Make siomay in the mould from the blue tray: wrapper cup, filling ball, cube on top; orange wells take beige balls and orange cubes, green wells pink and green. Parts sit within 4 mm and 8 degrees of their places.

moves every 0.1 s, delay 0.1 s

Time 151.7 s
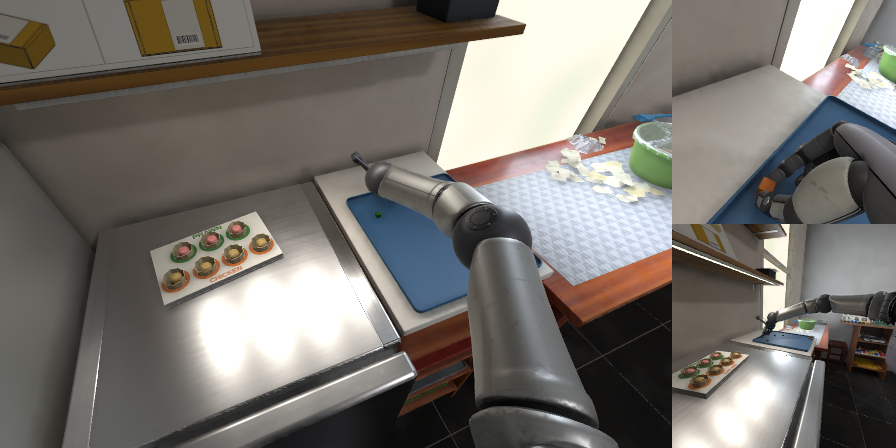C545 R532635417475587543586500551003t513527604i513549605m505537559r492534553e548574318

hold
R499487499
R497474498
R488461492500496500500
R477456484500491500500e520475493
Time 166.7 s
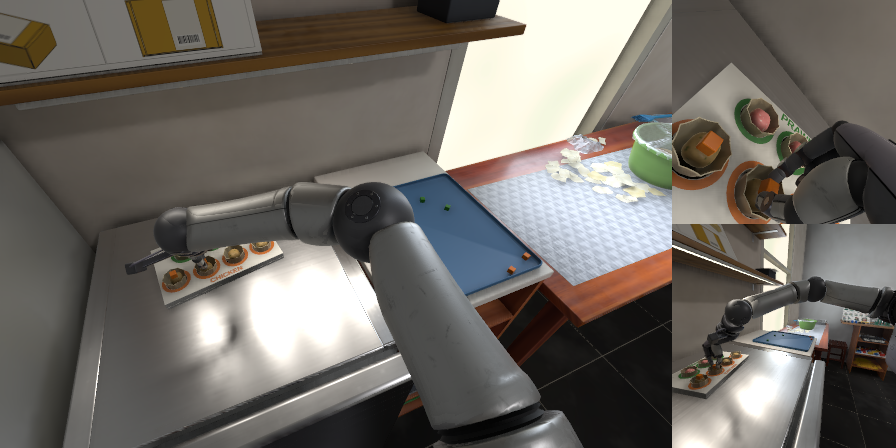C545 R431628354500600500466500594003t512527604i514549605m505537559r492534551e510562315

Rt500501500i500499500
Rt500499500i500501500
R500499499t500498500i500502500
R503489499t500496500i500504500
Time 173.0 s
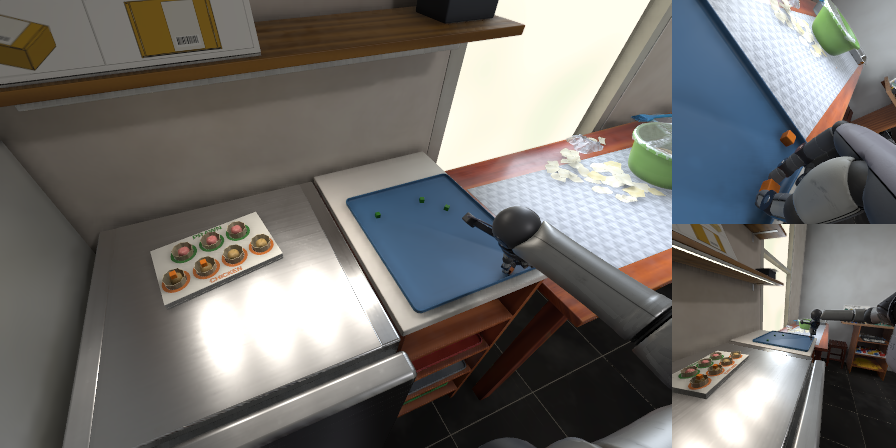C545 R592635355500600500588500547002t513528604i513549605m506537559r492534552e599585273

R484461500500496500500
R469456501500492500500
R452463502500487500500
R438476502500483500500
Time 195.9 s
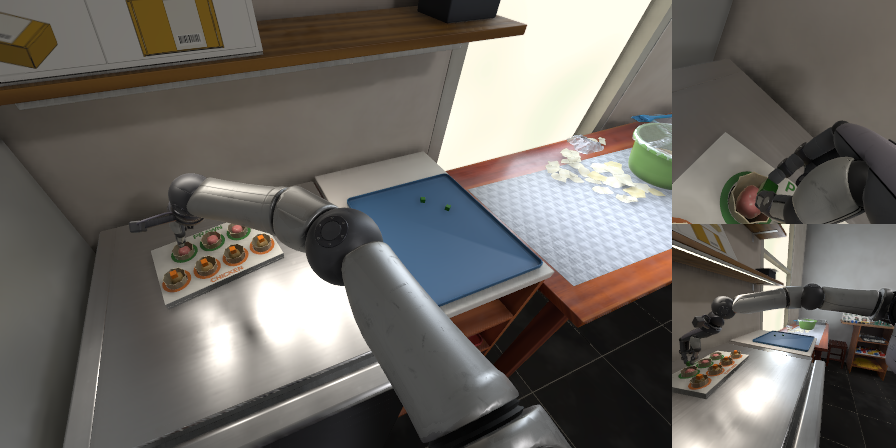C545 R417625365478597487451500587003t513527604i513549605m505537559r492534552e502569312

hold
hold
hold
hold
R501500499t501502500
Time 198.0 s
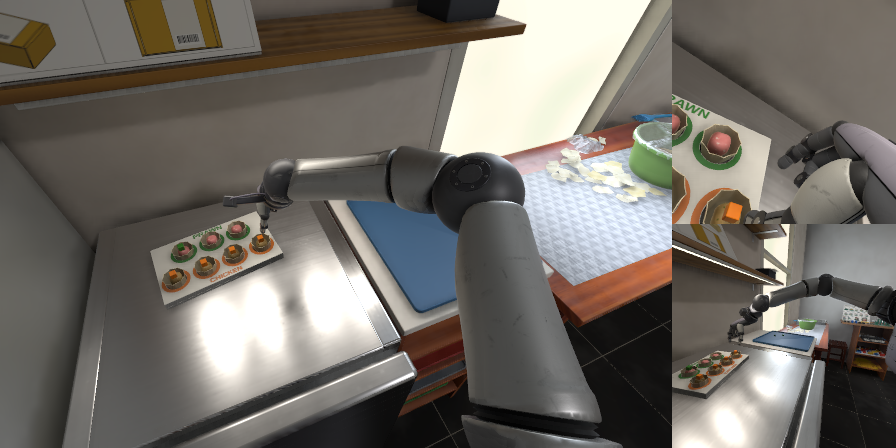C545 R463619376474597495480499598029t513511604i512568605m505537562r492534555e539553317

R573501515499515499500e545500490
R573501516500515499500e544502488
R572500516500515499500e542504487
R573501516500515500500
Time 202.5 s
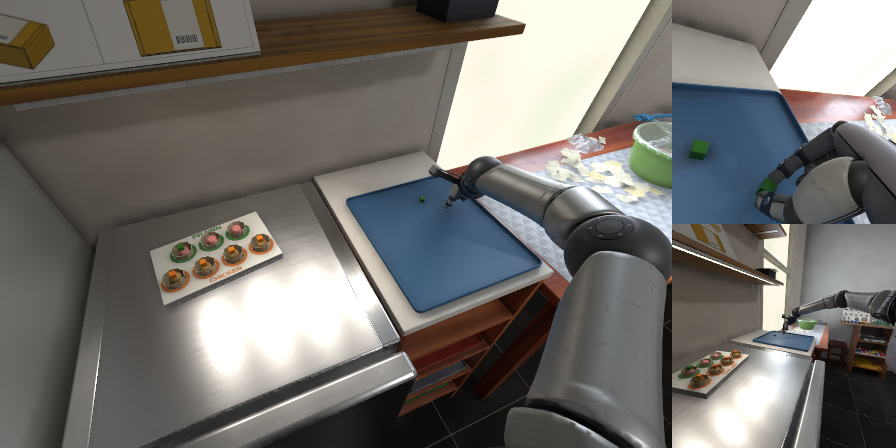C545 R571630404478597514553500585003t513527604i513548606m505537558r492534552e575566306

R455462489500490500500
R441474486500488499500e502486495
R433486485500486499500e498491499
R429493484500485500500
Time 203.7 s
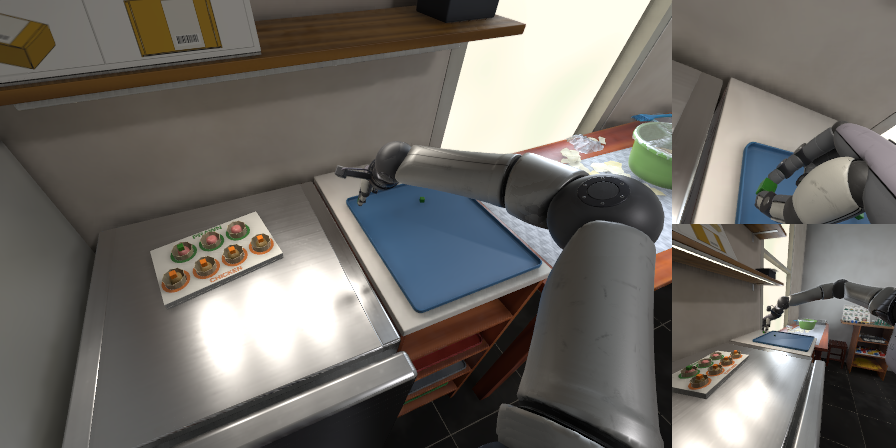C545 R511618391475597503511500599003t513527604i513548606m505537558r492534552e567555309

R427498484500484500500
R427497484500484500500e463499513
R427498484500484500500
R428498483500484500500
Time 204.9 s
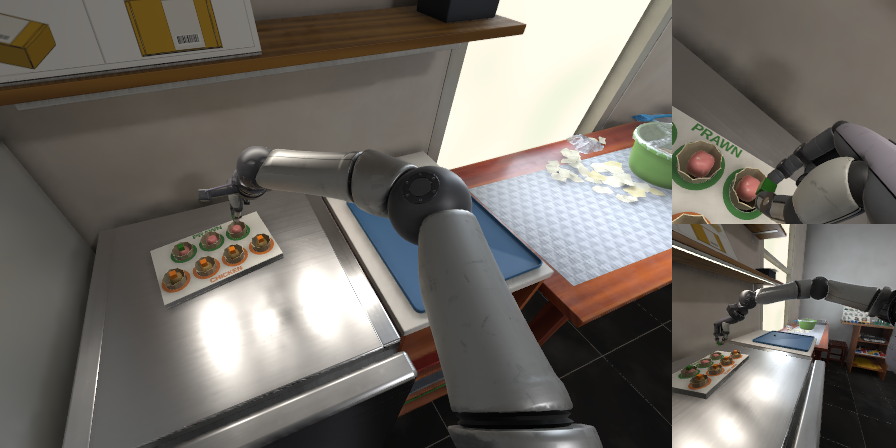C545 R440617376477597489458500591003t513527604i514548606m505537558r492534552e521561317

R459528490500492501500
R477529494t501503499i500497499
R491521497i500498499
Rt500502499m500500501r500500501
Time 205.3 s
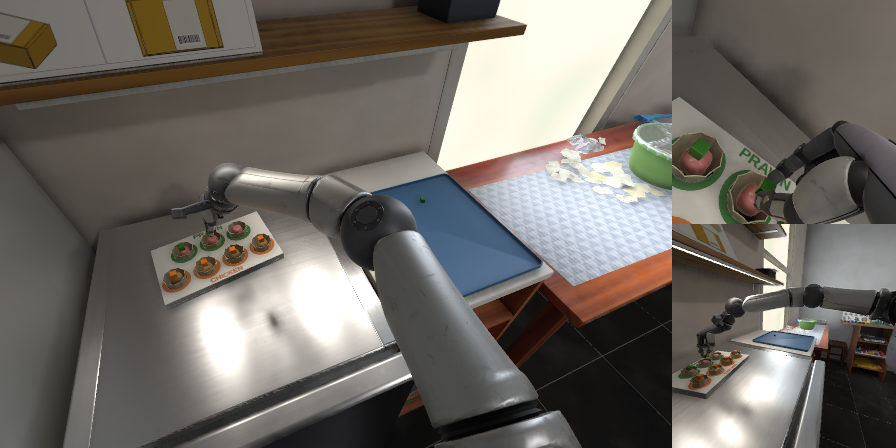C545 R430626373477597487451500587003t513527605i514548606m505537558r492534552e512569316

Ri500499499
Rt500503499i500497499
hold
Rm500500499
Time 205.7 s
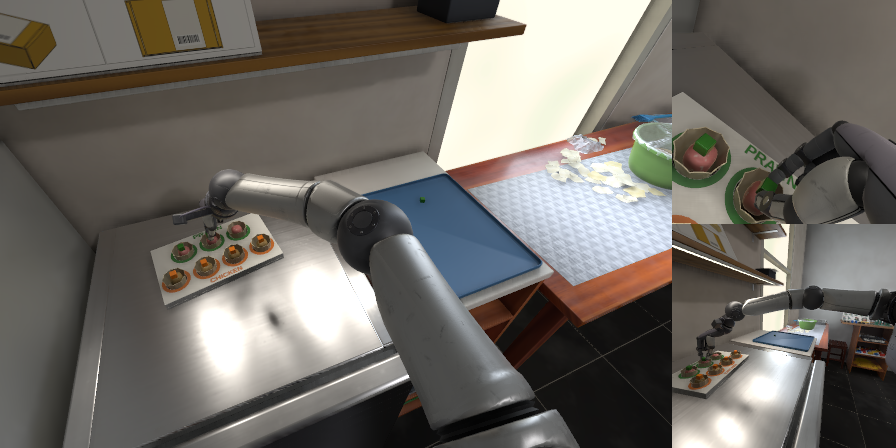C545 R430627373477597487451500587003t513527604i513548605m505537559r492534553e511569316

hold
R500499499t500501500i500499500m500499500
R500500499t500499500i500501500m500500501
Rt500498500i500502500
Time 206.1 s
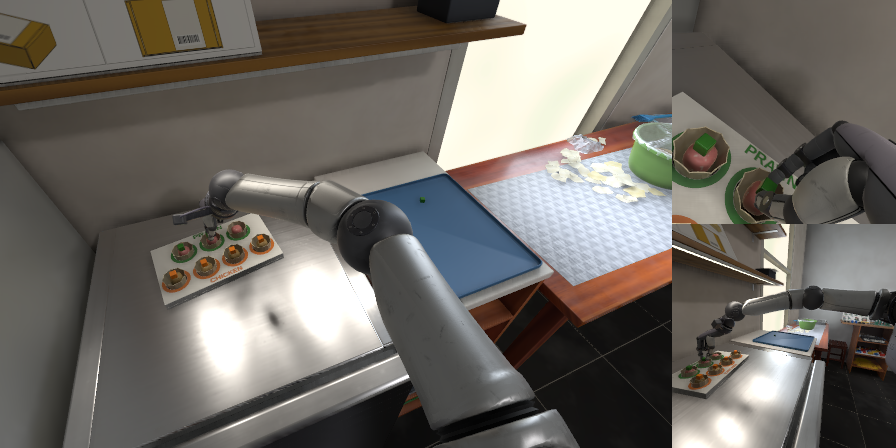C545 R430627373477597488451500587003t513527604i513549606m505537559r492534553e511569316

R500498499t500496500i500504500
R502488499t500495500i499505500
R508477501500500499500t500488500i499514500m500500501r500500501
R524474506501502499500t500487500i500516500m500500502r500500502
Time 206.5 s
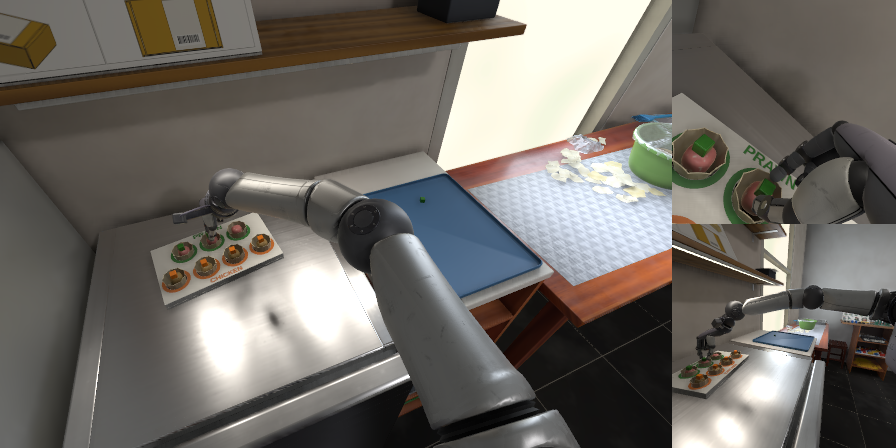C545 R430626373477597488451500587010t513522604i513553605m505537560r492534553e512569316

R542477511501505498500t500490500i500513500r500500502
R557485516501508497500r500500502e546480506
R565492518501509496500m500500501e548484505
R567497519501509496500e546488503
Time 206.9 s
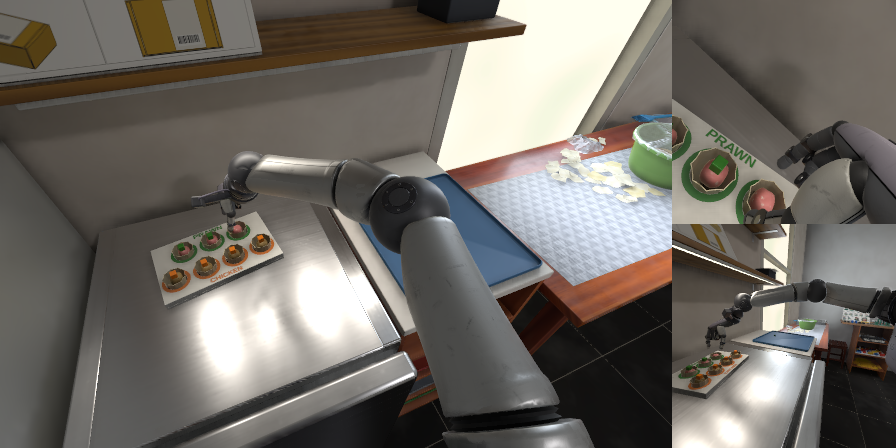C545 R443619378479597490456500590029t513511604i513568605m505537561r492534555e521562318

R568499519502509496500e546489500
R568500519502509496500e544492498
R569501519502510496500e542494497
R569500519501510495500e538496496
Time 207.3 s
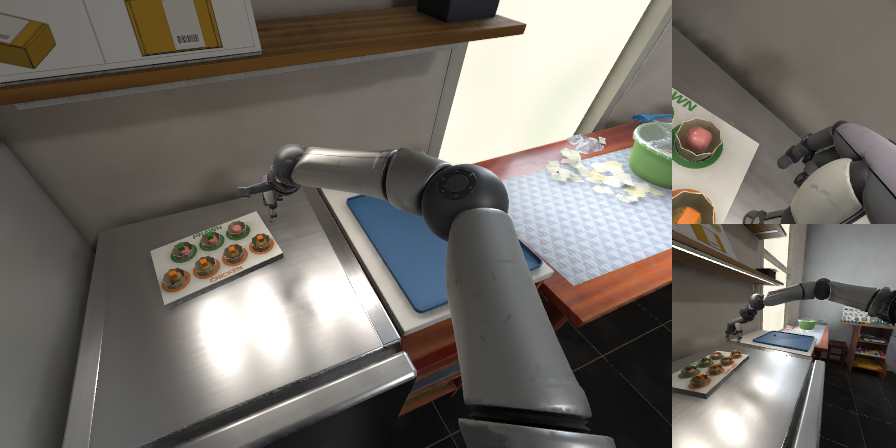C545 R468619385482598494467499594029t513510604i513568605m505537562r492534555e539558318

R569501519501510495500e536498495
R569501519501510495500e534500494
R568501519501510496500
R568500519501509496500
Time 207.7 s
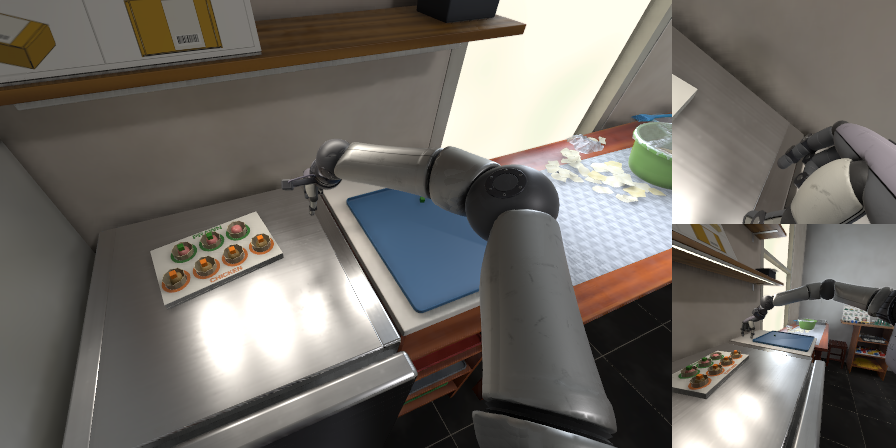C545 R487620391486599497476500597029t513510604i513568605m505537562r492534555e548557317

R568500519501509496500
R569501519501510495500
R569501520501510495500e522507494
R569501520500510495500e519509494
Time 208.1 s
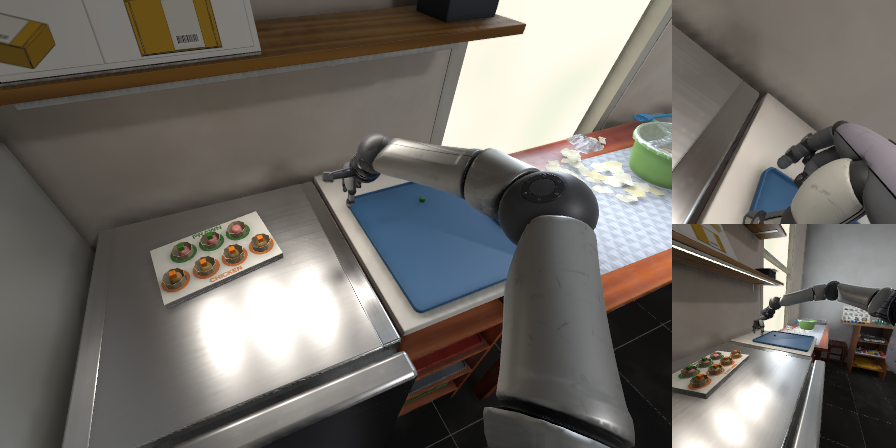C545 R509620398491600499487500599029t513510604i513568605m505537562r492534555e556558314

R569501520500510495500e516511495
R569501520500510495500
R568502520500510495500
R568502520500509496500
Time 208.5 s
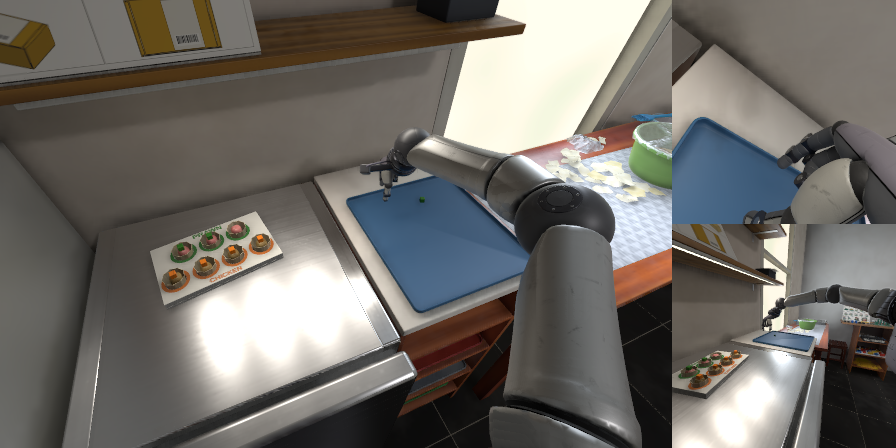C545 R534621405496600500499500600029t513510604i513568605m505537562r492534555e562562313

R565504518500508496500
R555508515501506497500
R542512511501504498500
R525510506
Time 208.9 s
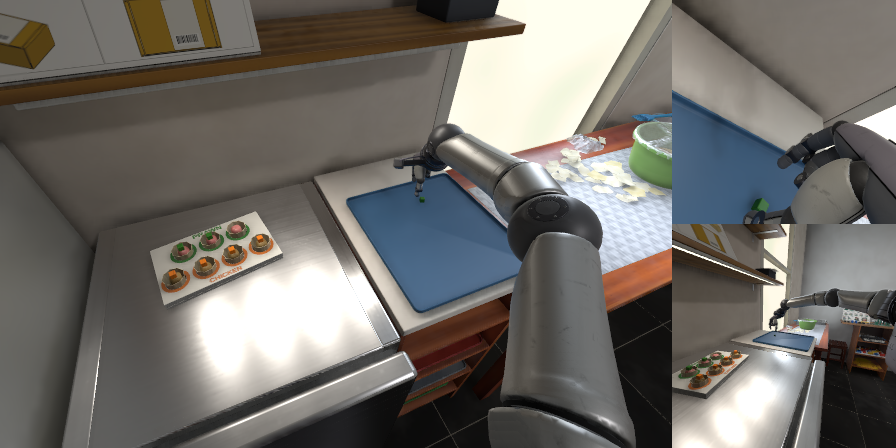C545 R552623410499600500506500600029t513510604i513568605m505537562r492534555e562565314

R512506503
hold
hold
R500499499
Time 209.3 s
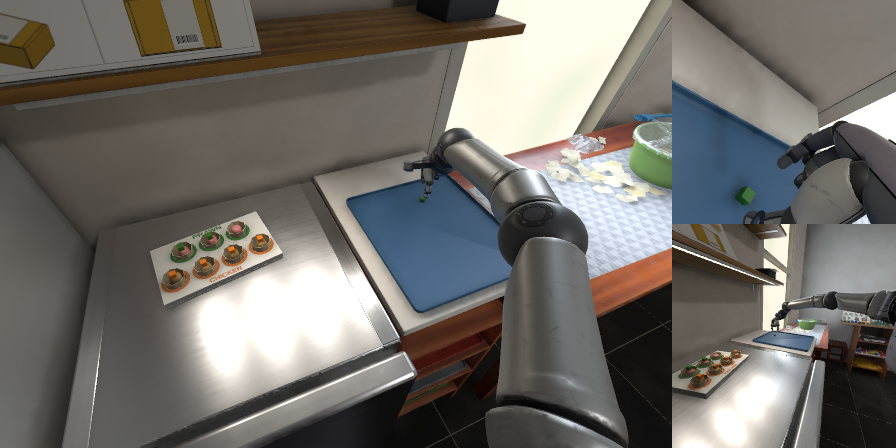C545 R557626412500600500507500600029t513510604i513568605m505537562r492534555e560569315

hold
R500500499t500505500i500496500
R500510499500499499500t500513500i500488500
R500521498500497499500i500488500
R500525498500496500500t500511500i500487500
R499522498500496500500t500510500i500494500
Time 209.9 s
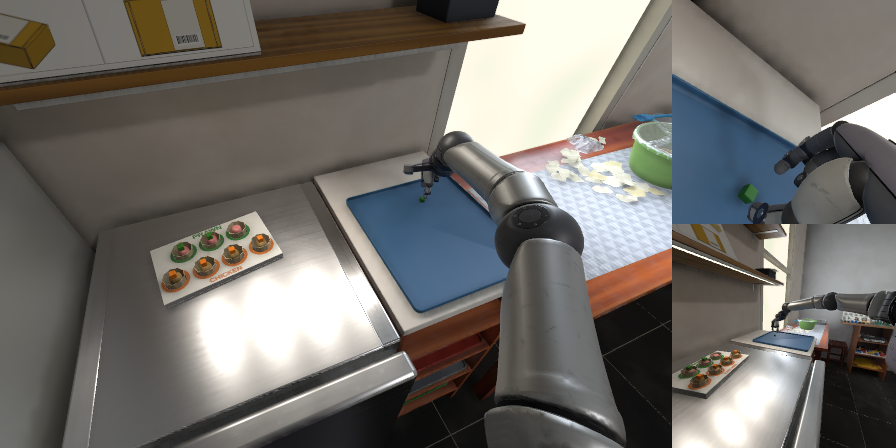C545 R557630412500600500506500600013t513521605i513557606m505537562r492534555e560572315

R499513499t500503500i501494500
Rt500504500
Rt500502499i501495499
Rt500503499i500495499m500500498r500500498
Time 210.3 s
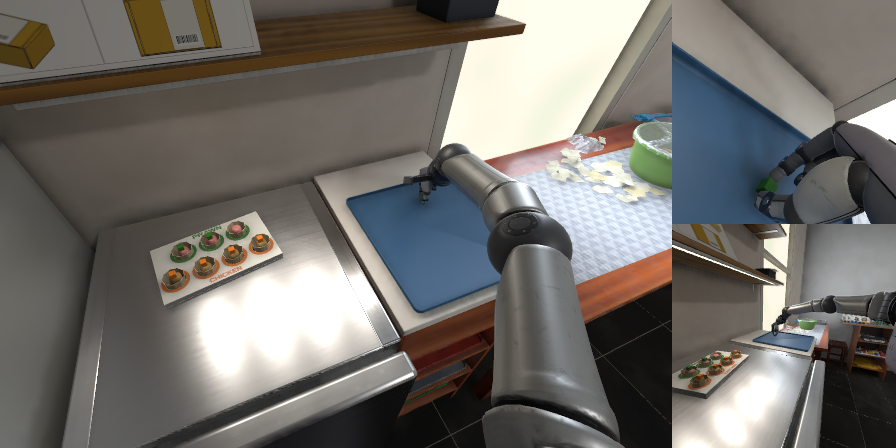C545 R557634412500600500503500600004t513527605i514551606m505537562r492534555e559574315

Rt500503499i500495499m500500497
Rr500500497
Rt500504499m500500498
hold
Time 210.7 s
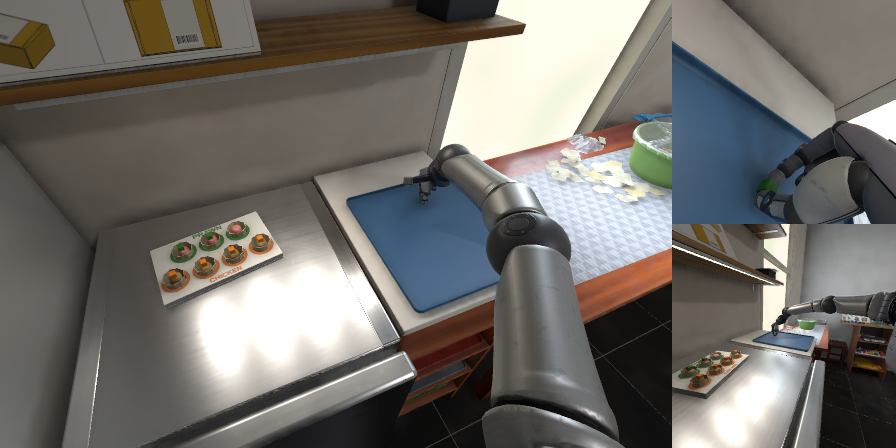C545 R557634412500600500503500600003t513527604i513549606m505537560r492534553e559574315

hold
R500487499
R497475498
R487461495500498500500
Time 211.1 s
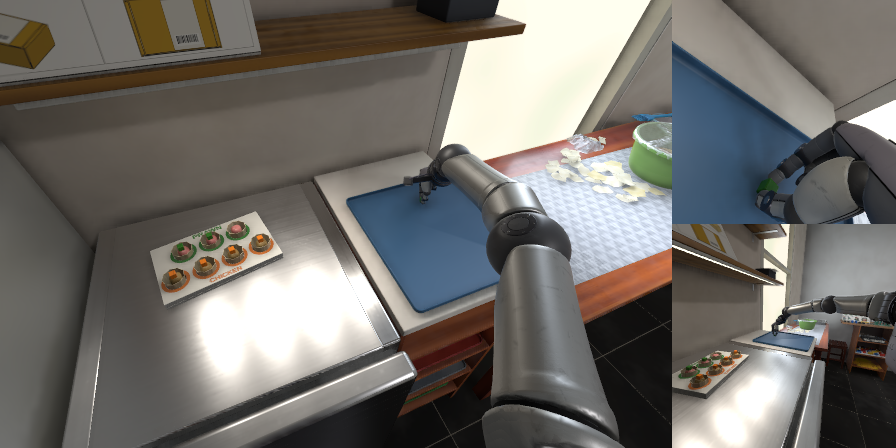C545 R557634412500600500503500600002t513528604i513549606m505537559r492534552e559574315

R474456491500496500500e512473493
R457462487500494500500e510474493
R444473484500493500500e505478495
R435485482500491500500
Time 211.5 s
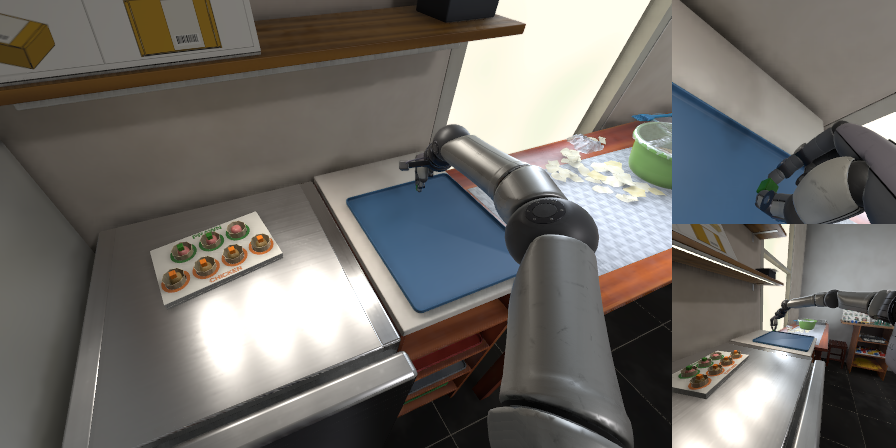C545 R548621410500600500498500600002t513528604i513549606m505537559r492534552e562564313

R431492480500490500500
R430495480500490500500
R430496480500490500500
R430497480500490500500e480491505
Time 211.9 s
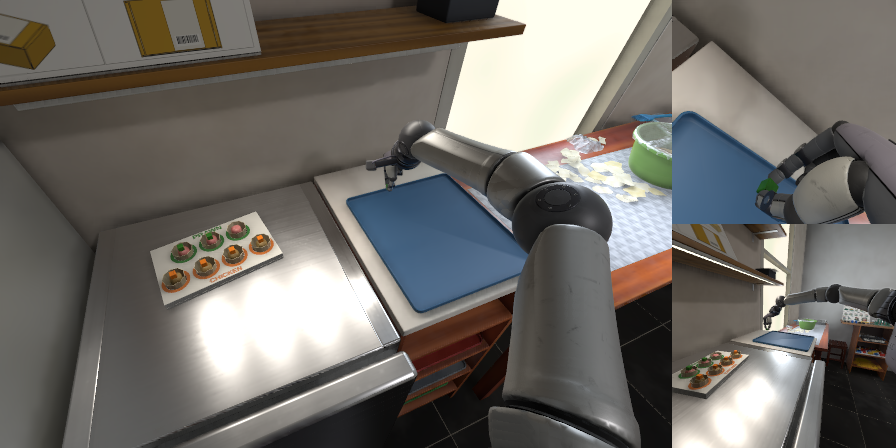C545 R529618405500600500489500599002t513528604i513549606m505537559r492534552e561560313

R430498480500490500500e477493506
R430497480500490500500e474494506
R429497480500490500500e470495507
R429497479500490500500e468496506
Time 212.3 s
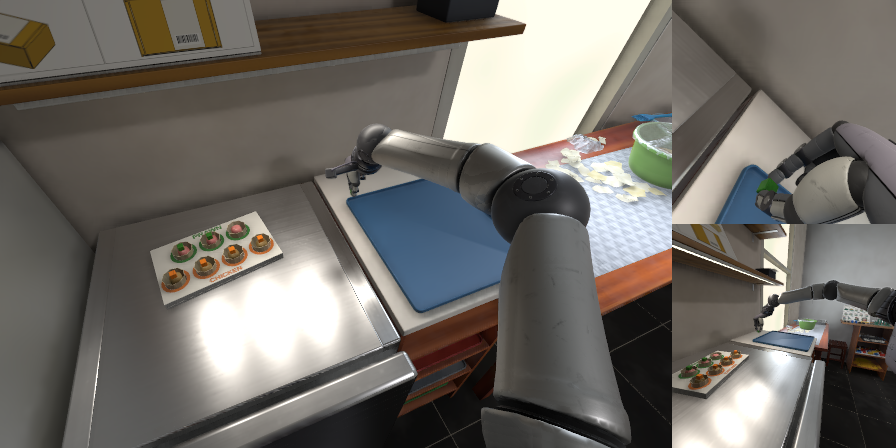C545 R504617398500600500477500597002t513528604i513549606m505537559r492534552e551557316

R429497479500490501500
R430497480500490501500
R430497480500490501500
R430497480500490500500
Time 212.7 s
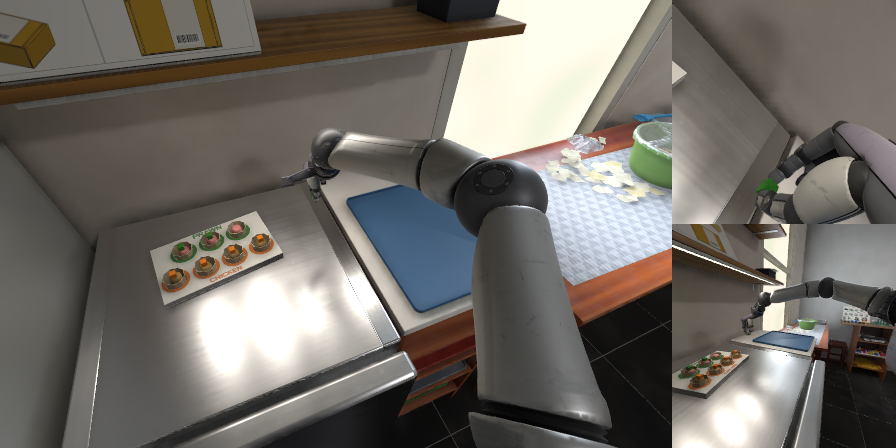C545 R482617392500600500466500594002t513528604i513549606m505537559r492534552e539556317

R429498480500490500500e455506501
R429498480500490500500e454510499
R430501480500490500500
R436510481500491500500
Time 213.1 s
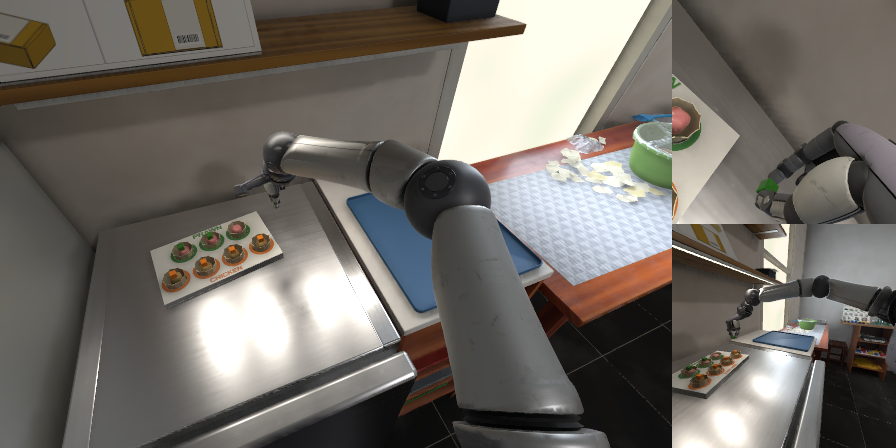C545 R462616387500600500458500591002t513528604i513549606m505537559r492534552e528557318

R444520483500493500500
R461528488500495501500
R478529493
R492521497
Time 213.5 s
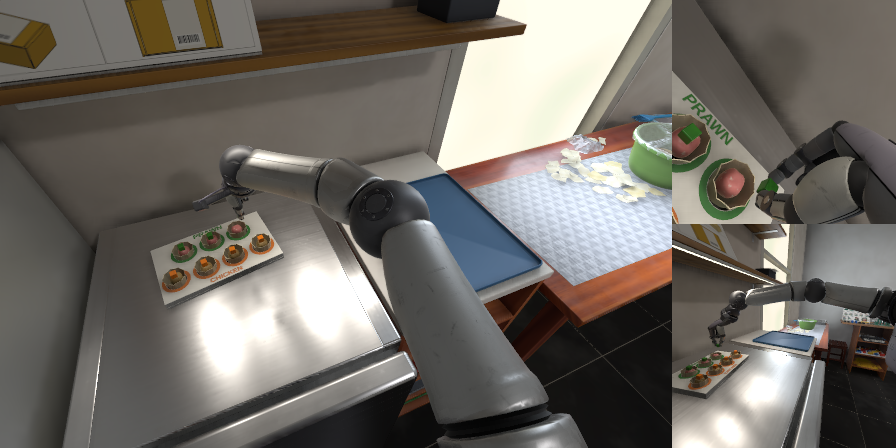C545 R444621382500600500450501586002t513528604i513549606m505537559r492534552e514563316

R498511498501500500500
hold
hold
hold
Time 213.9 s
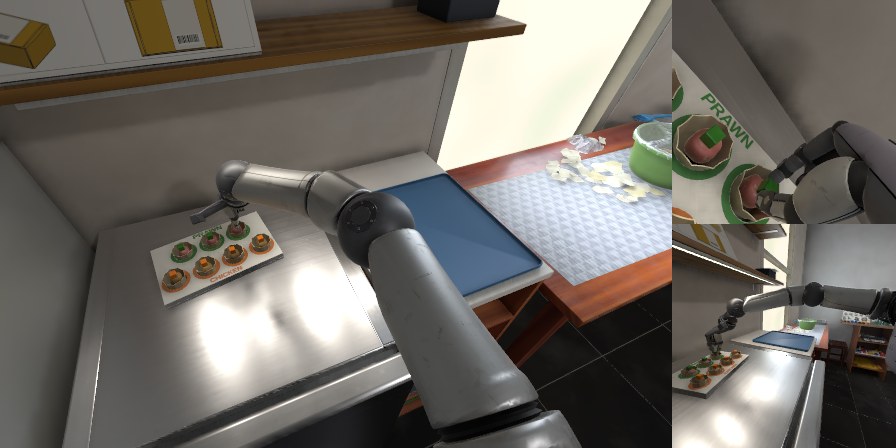C545 R442627381500600500449500586002t513528604i513549606m505537559r492534552e511566315

hold
Rt500502500i500498500
R500500499t501500500i500499500
Rt500498500i500501500
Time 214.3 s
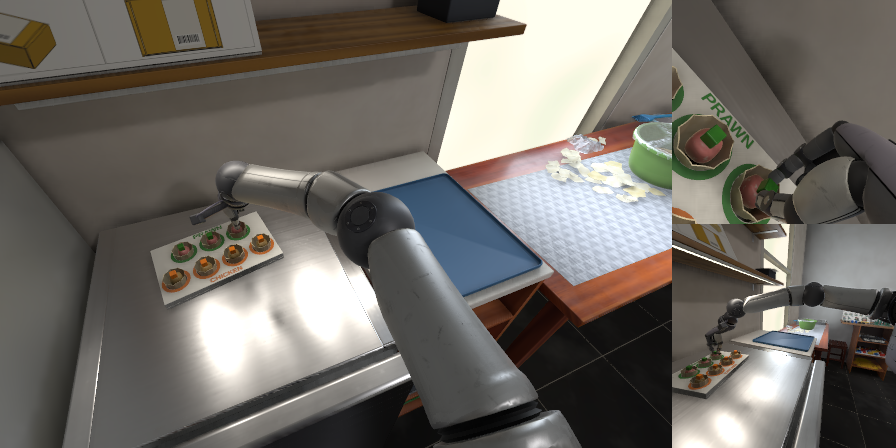C545 R442627381500600500449500586003t513527605i513549606m505537559r492534552e511566316

R499498499t500497500i500503500
R499487499t500496500i500504500
R501474497t500492500i499510500m500500501r500500501
R506458490t500485500i499517499m500500502r500500502e518474501
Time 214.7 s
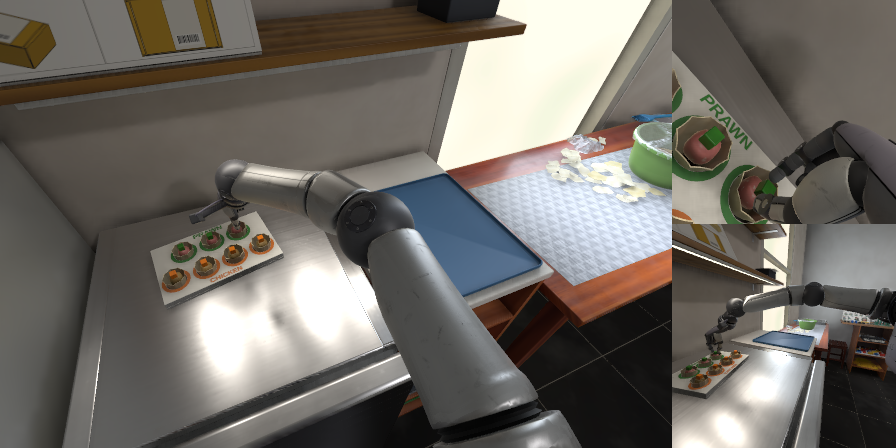C545 R442626381500600500449500586008t513524605i513552606m505537559r492534552e511566315

R513450480t500479500i500522499m500499503r500500503
R522455467t500485500m500500502
R532467454i500509500m500500502
R538481445e557457491
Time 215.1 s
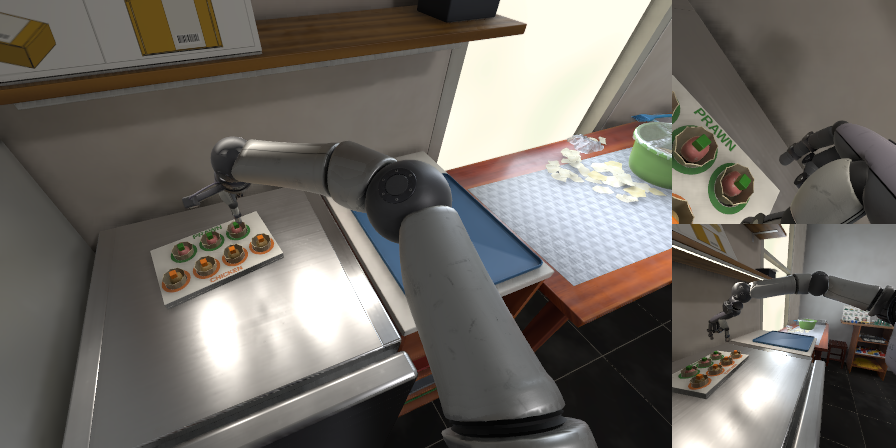C545 R447610373500600501449499586039t512504605i513575605m505537562r492534555e523551315

R542490440e558464488
R543495438e556471486
R543496437e553476484
R542497437e551482482
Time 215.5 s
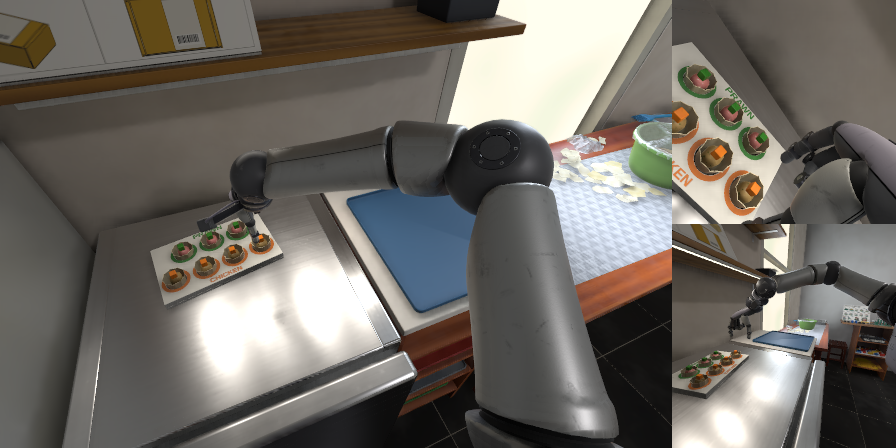C545 R459608357500600501449499586040t512503605i512575605m505537562r492534555e537542312

R542497437e550487481
R542497437
R542497438
R542497438
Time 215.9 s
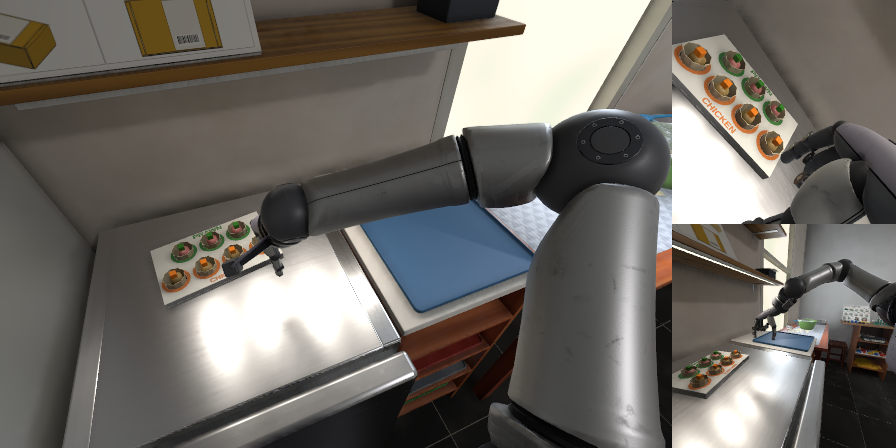C545 R474607335500600501449499586040t512503605i512575605m505537562r492534555e557537305

R540498441
R529499457
R516499475
hold
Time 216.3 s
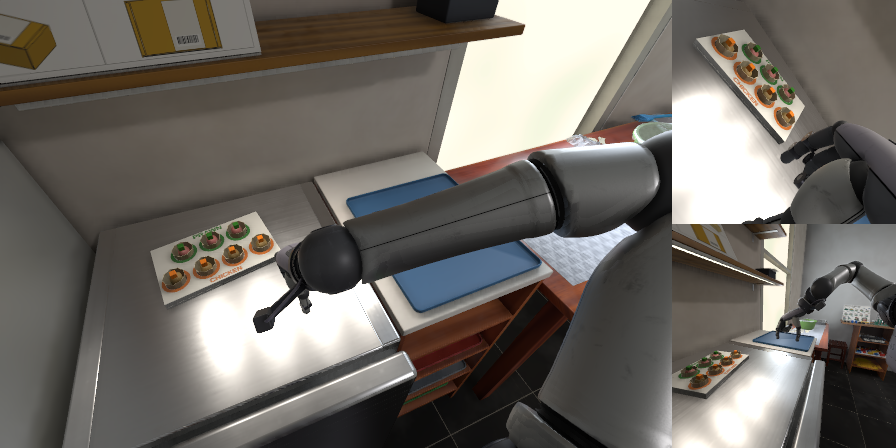C545 R484606321499600501449499586040t512503605i512575606m505537562r492534555e567537299

R500500497
Re502504502
hold
hold
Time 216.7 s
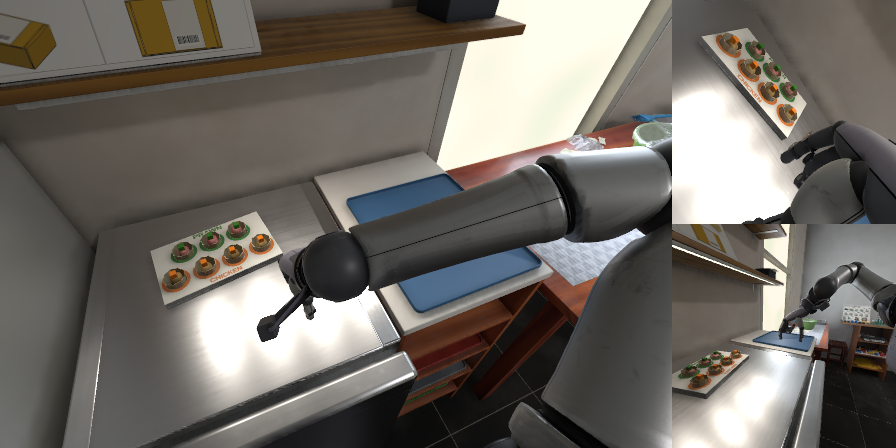C545 R485606319500600500449500586040t512503605i512575606m505537562r492534555e569537298

hold
R490502506t500495500i500505500
R479504512t500492500i500508500
R465508521
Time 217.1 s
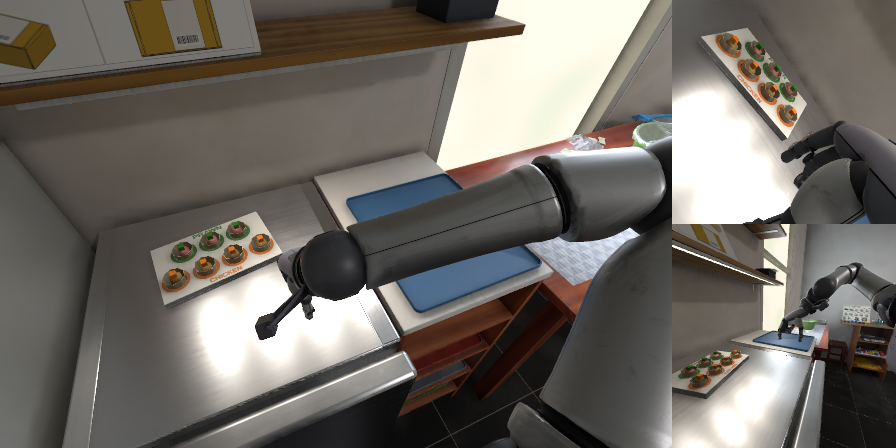C545 R484607321500600500449500586044t512501605i512578606m505537562r492534555e568538299

R454510528
R447512532500501500500
R443513534
R442514535
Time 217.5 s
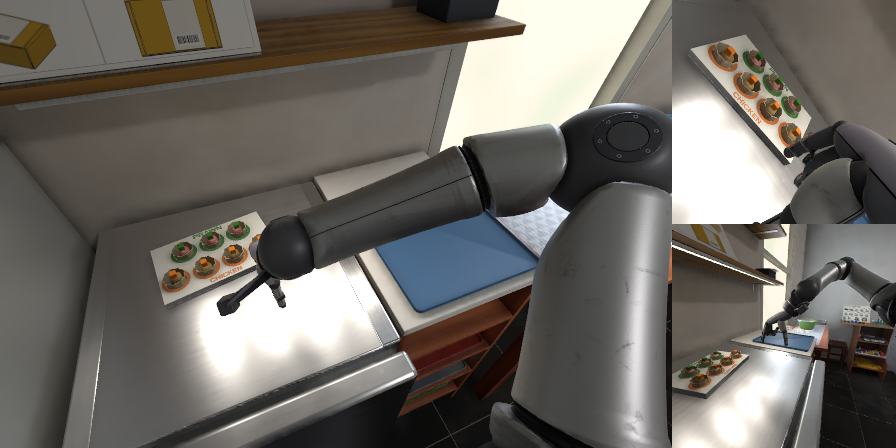C545 R468610331501600500450500587052t512495605i512584605m505537562r492534555e549535306

R442514535e441516517
R441514535500501501500e443521515
R442514535e443525512
R442514535e443528508
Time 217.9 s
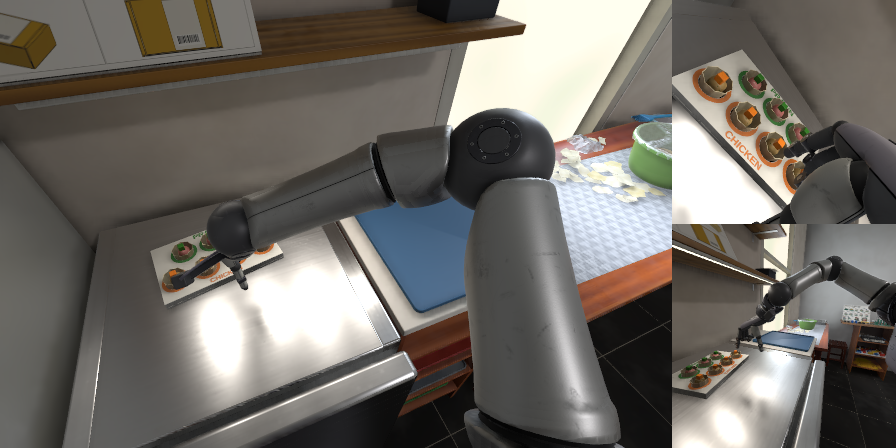C545 R450615342501600499451501587052t512495605i512584605m505537562r492534555e530541311

R445515534501501501500e445531505
R453516528
R464515522
R478511513
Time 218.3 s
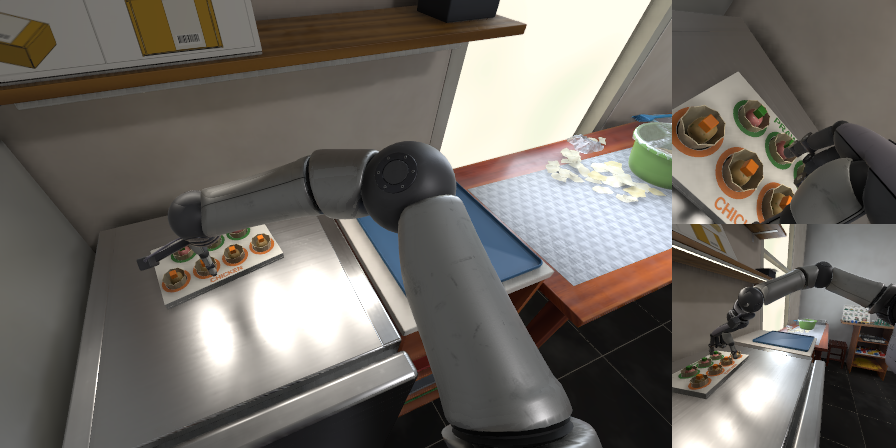C545 R435620351500600500451501587052t512495605i512584605m505537562r492534555e517548313

hold
R496501502
hold
hold
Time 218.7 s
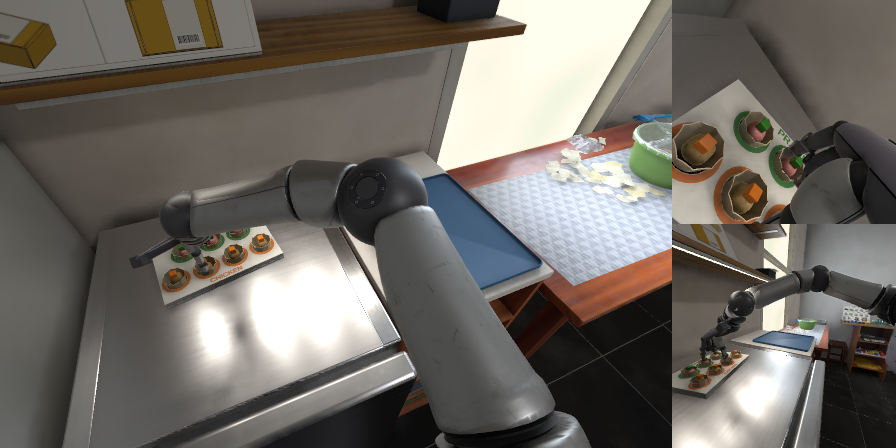C545 R431622354500600500451500587052t512495605i512584605m505537562r492534555e511552312

hold
R500512500t500504500i500497500
R500523500t500512500i500489500
R501527500i500489500
R500523499t500510500i500490500
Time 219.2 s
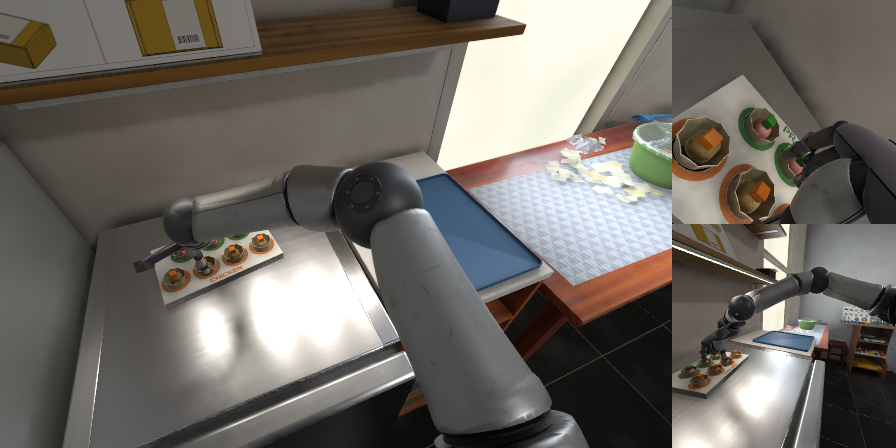C545 R431627354500600500451500587038t513505605i512574606m505537562r492534555e510555313

R500514499t500510500i500490500
Rt500510500i500490500
Rt500501500i500499500
Rt500503499i500497499m500500498r500500499
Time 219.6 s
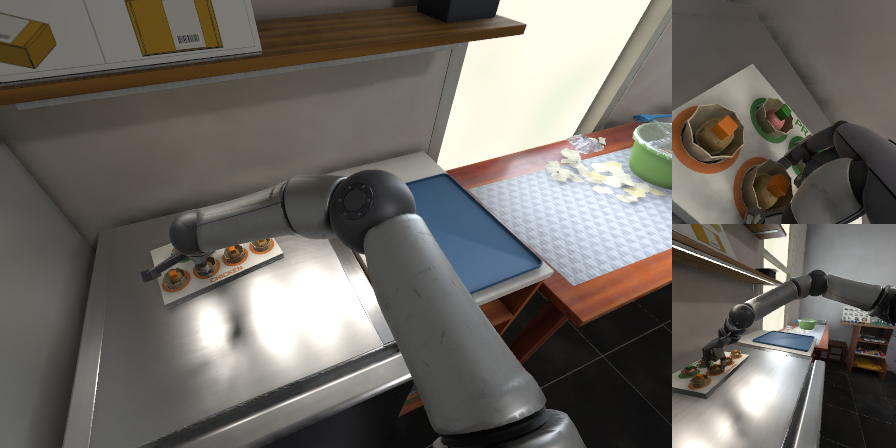C545 R431631354500600500451500587024t512513605i512565606m505537562r492534555e509556313

Rt500504499i500496499m500500497r500500498
Rr500500497
Rm500500498
hold
Rm500500499
hold
